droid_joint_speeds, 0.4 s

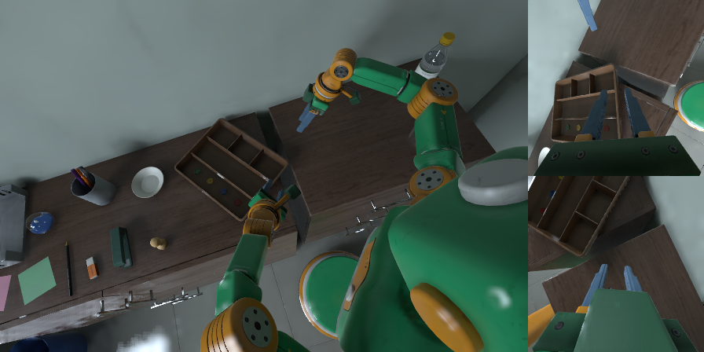R joints 46 79 -38 89 92 -78 -8, 400 -347 104, 32 21 -92, 26 -96 -13, 31. L joints 124 -3 -138 101 -51 2 -38, 376 -124 114, 21 -63 -75, -90 17 -40, 31. Torso joints 778. Camera 232 66 784, 26 -29 -92, -88 -46 -10

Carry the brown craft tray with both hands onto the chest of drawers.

[0.90, -0.80, -1.02, -0.23, -0.57, 0.47, -0.41, 0.61, 0.01, -0.02, -0.01, 0.01, 0.01, -0.02, 0.02, 0.61, 0.001]
